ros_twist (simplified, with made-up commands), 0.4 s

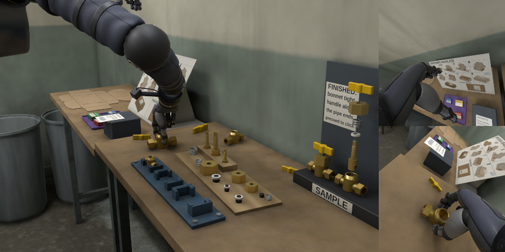R 389 -332 34, 0 0 -100, 70 72 0, 41, tips 15 18 124, 24 74 125, 7 74 125, -10 40 66, -22 39 60. L 580 -94 427, 0 0 -100, -100 0 0, 96, tips 15 12 123, 21 -106 124, 4 -106 125, -13 -107 122, -28 -104 102. Base. Camera -624 -1000 448, 83 47 -30, 48 -88 -3

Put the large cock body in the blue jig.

right_twist: {linear: {x: 0.000, y: 0.000, z: 0.000}, angular: {x: 0.00, y: 0.00, z: 0.00}}
right_gripper: {position: 0.019}
right_thumb: {thumb_x: 0.000, thumb_y: 0.006, thumb_z: 0.000}
right_index: {index_x: 0.000, index_y: -0.014, index_z: 0.000}
right_middle: {middle_x: -0.001, middle_y: -0.004, middle_z: 0.001}
right_ring: {ring_x: 0.000, ring_y: 0.000, ring_z: 0.000}
right_little: {little_x: 0.000, little_y: 0.000, little_z: 0.000}
left_twist: {linear: {x: 0.000, y: 0.000, z: 0.000}, angular: {x: 0.00, y: 0.00, z: 0.00}}
left_gripper: {position: 0.096}
left_thumb: {thumb_x: 0.000, thumb_y: 0.000, thumb_z: 0.000}
left_index: {index_x: 0.000, index_y: 0.000, index_z: 0.000}
left_middle: {middle_x: 0.000, middle_y: 0.000, middle_z: 0.000}
left_ring: {ring_x: 0.000, ring_y: 0.000, ring_z: 0.000}
left_little: {little_x: 0.000, little_y: 0.000, little_z: 0.000}
cmd_vel: {linear: {x: 0.000, y: 0.000}, angular: {z: 0.000}}
